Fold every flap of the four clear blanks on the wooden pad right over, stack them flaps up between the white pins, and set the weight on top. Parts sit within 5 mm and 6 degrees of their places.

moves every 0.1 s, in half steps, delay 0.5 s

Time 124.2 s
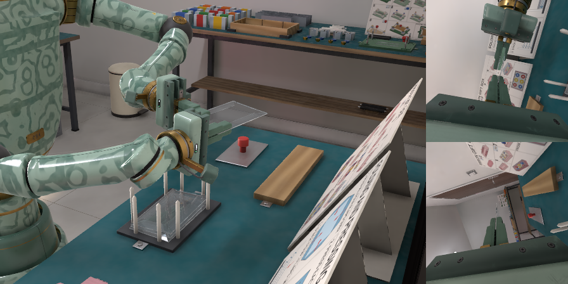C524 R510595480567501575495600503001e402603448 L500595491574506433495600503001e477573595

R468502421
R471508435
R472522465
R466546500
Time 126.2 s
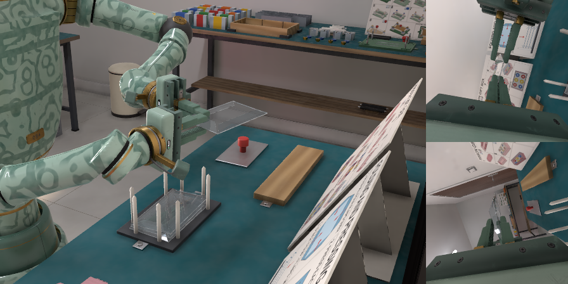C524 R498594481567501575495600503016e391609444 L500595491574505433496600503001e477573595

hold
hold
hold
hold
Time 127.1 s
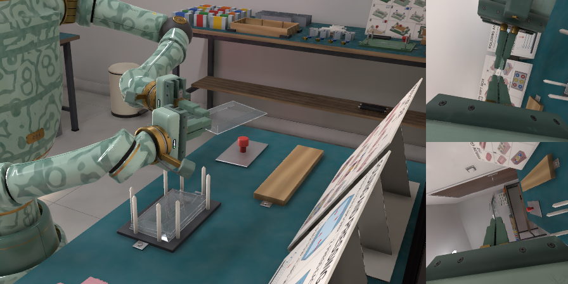C524 R500594483567501575495600503001e393609446 L500595491574506433495600503001e477573595

R475498473 L530500551
R460498456 L546498576e498474578
R452496448 L552498584e494468584
R458500456498498500500 L556506582500500502500e488474579
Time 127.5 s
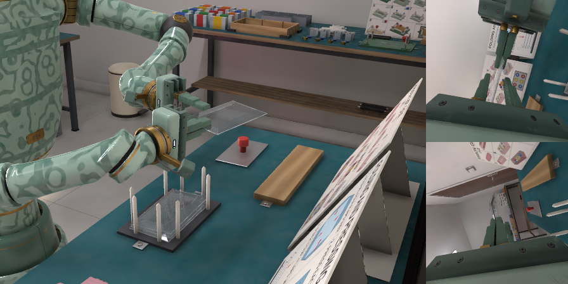C524 R500594483567501575495600503001e393609446 L500595491574506433495600503030e477572595

R473506475496496502500 L558520577500498506500e483482569
R486508493496494502500 L549526570499494516505e484486553
R490512496496494502500 L533526557499490526500
R490510496494496502500 L520522545501488532503
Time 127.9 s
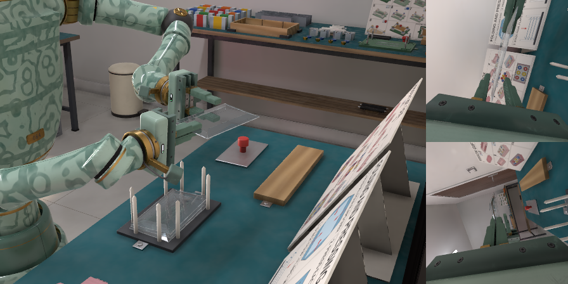C524 R494594476567502574494600503001e388610442 L507595503574506433495600503030e477569605

R488508497494496502500 L512518537502488534500
R488510497494494502500 L508516536500490536503
R490510496494494502500 L508518536500488536500
R490510496494494502500 L508518536500488534504
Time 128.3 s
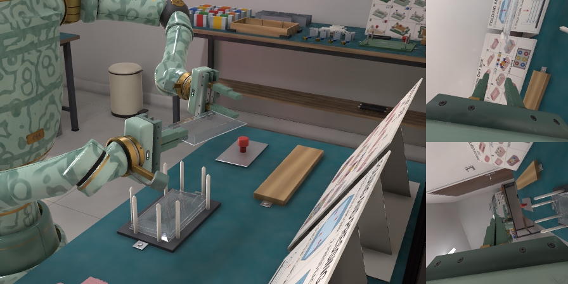C524 R488596471565504576493600500001e383609437 L518599519575512435487599502035e474565620

R488510497494496502500 L506518536500488534500
R488510497494496502500 L506516538502488534503e495468514
R488510499494494502500 L506516536502490534500e495466512
R490510496494494502500 L508518534500488534504
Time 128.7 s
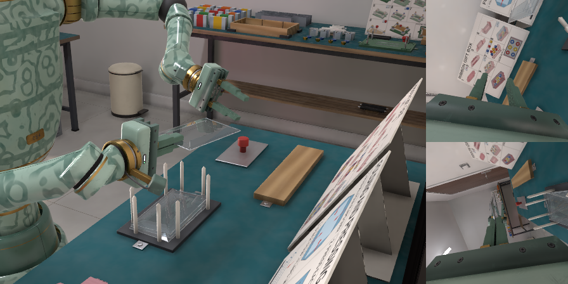C524 R486598470562509578491600496001e382609436 L521603528575531442462592500041e472561626

R490510496494496502500 L506518534500488536500
R488510497494496502500 L504518536502488536503
R488510497494494502500 L506514538502488534500
R490508496494494502500 L504516536500488534503
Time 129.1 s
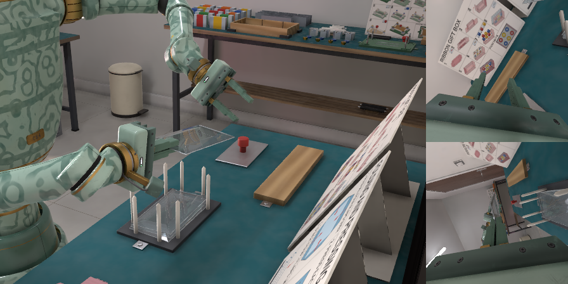C524 R484601469559513580490599491001e381608434 L522607535569550448439579496048e470556630

R490510496494496502500 L504516536500490536500
R488510497494496502500 L504516536500490534504
R488510497494494502500 L504514534500488534500
R488510497494494502500 L502514534502488536503
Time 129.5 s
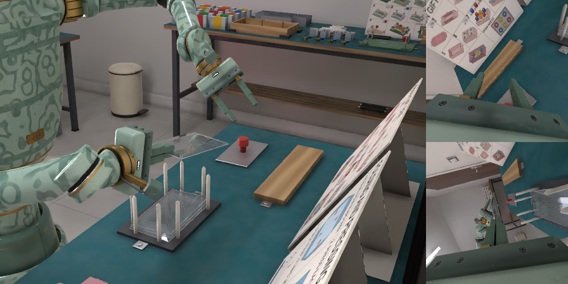C524 R482603469556518581488598486001e380606432 L524612543558567454422561489055e469550632

R490510496494496502500 L502514534502488536500
R490508496494496502500 L502518534500488534504
R488508497494494502500 L502522536500488534500
R488510497494494502500 L501534530499490530500
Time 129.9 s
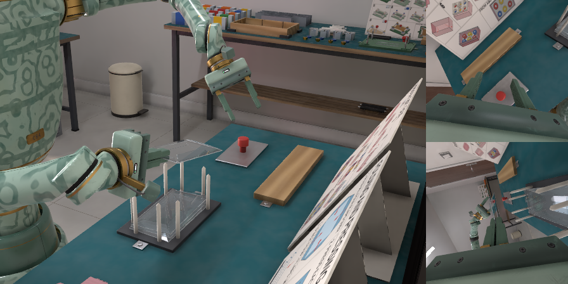C524 R479605468552523582487597481001e380605431 L525615551543579457410539482062e468546633

R490512496494496502500 L499554520499492524500
R492508496496496502500 L499552512501496514500
L500526506500498506500
hold
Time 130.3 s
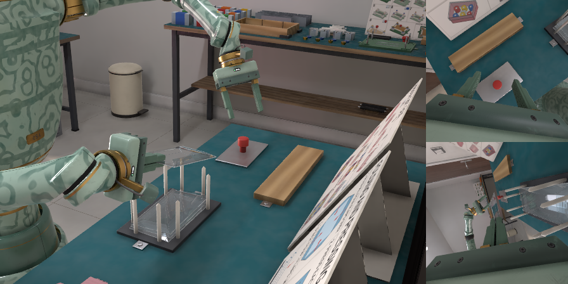C524 R477608467549527583486596477001e379604430 L525619559525588461405514473069e468545633

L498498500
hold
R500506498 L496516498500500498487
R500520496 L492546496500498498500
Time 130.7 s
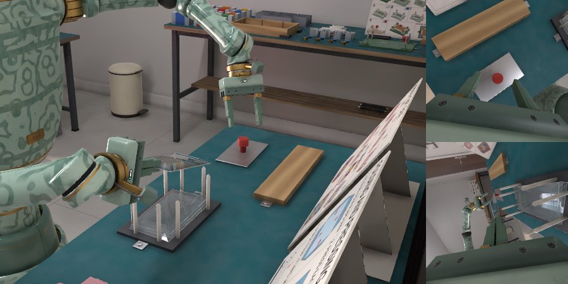C524 R475610466545531584486595473001e379603429 L526629562513591461405500469069e470550630

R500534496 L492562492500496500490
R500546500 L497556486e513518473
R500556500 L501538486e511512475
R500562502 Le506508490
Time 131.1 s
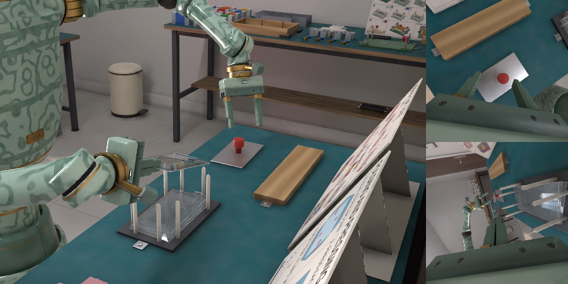C524 R475610466545531584486595473001e379603429 L526629562513591461405500468069e470550630

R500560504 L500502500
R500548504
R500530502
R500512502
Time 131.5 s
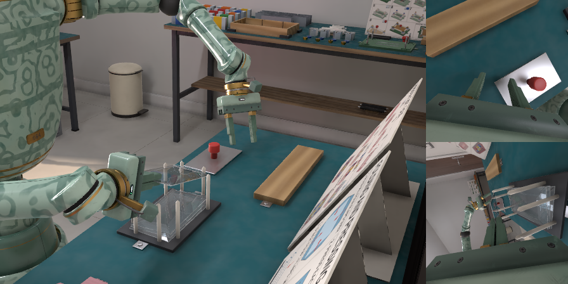C524 R476618466545531584486595473001e379605431 L525641560513591461406500467051e472555626

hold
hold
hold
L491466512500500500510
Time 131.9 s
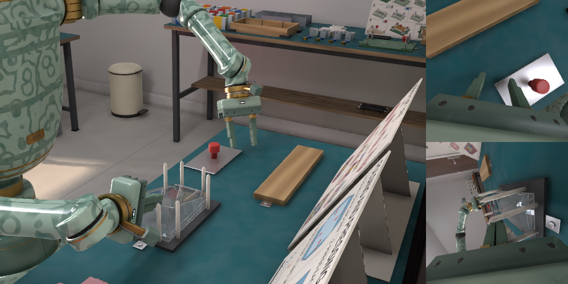C524 R476630466545530584486595473001e380609435 L525642560514591461406500467051e473556625

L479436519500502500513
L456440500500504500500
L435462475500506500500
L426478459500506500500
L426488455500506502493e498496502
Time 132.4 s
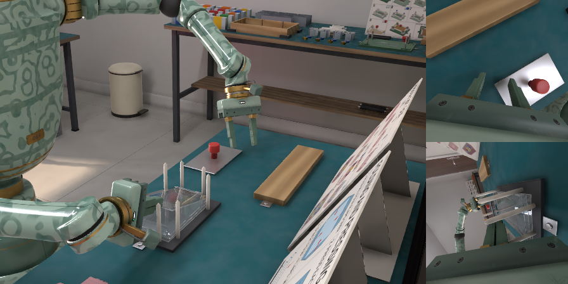C524 R476631466545531584486595473001e380609435 L525642560514591461406500467051e473556625

L444518463
L467550472500504500493
L487560479
R500500500 L499548482
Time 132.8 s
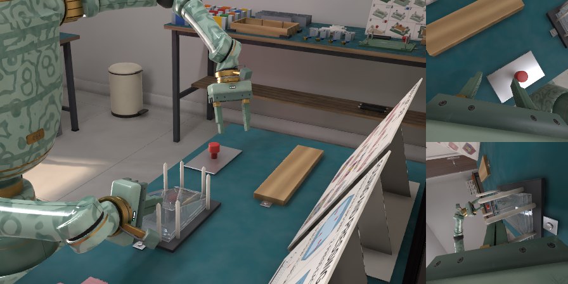C524 R476631466545531584486595473001e380609435 L516631560513591461405500469064e469550632

L501526488
L500508496
hold
hold
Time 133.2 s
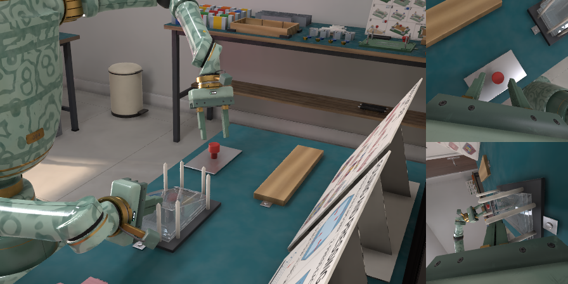C524 R476631466545531584486595473001e380609435 L504635551512591461404500472050e470551630

R498498500500500500519 L500498502500500500460
L500498502500500500460
L500498500500500500460
R500500500 L498500500500500500490
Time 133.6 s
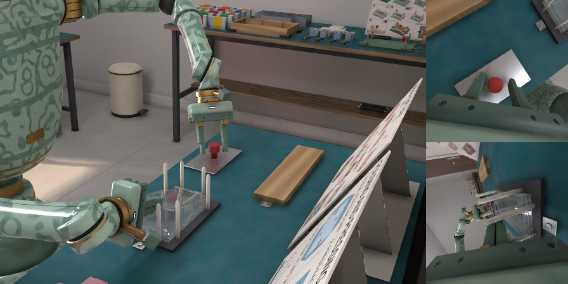C524 R476631466545531584486595473001e380609435 L505642549512591461404500472050e472555626

L498500500500500500490
L498500500500500500490
R498498500500500500522
hold
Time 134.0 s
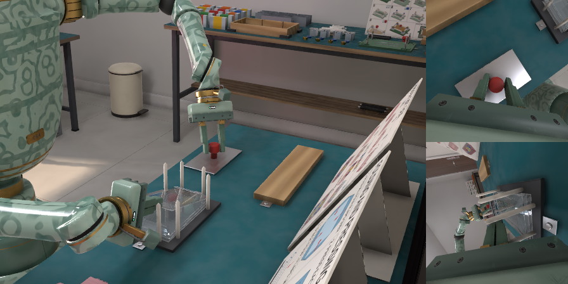C524 R476631466545531584486595473001e380609435 L505642549512591461404500472029e472555627

hold
hold
R500500500500500500521
R498500498
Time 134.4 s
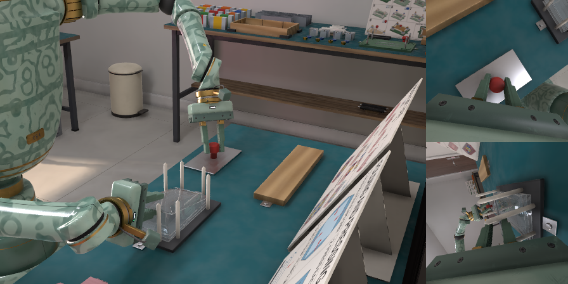C524 R476631466545531584486595473020e380609435 L505642549512591461404500472029e472555627

R498498496 L498494498
R493498488 L498474496
R487498479 L496446492
R479498469 L495416484
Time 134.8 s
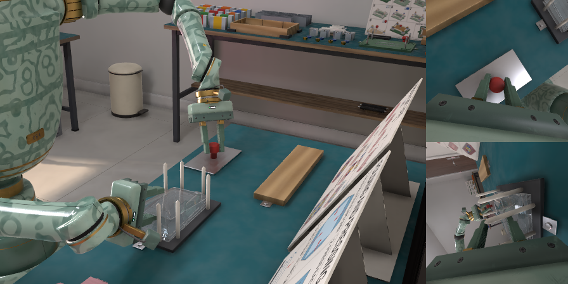C524 R476631466545531584486595473042e380609435 L505642549512591461404500472030e472555627

R476498463 L493396476e496450502
R476494459 L490398462e501448488
R476484457500498500469 L483412445
R478466463 L476438423
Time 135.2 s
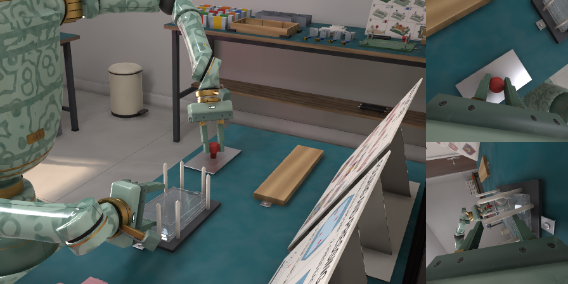C524 R476631465545531584485595473063e380609435 L504641549511592461404500472029e472554627

R483448471500500500460 L474460409
R479438473500500500475 L470480405
R469432471500500500479 L469488403e520484411
R450436468 L467494403e516490405
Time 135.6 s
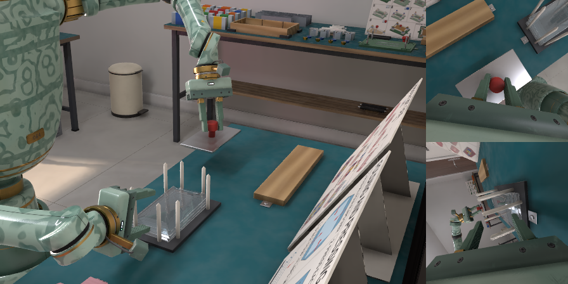C524 R471630457545531584485595473063e377607432 L503623544511592461404500472029e471545627

R440446467 L467492401498502500500e510492403
R457468480 L465492401e504496408
L467492403e498496404
L469494401
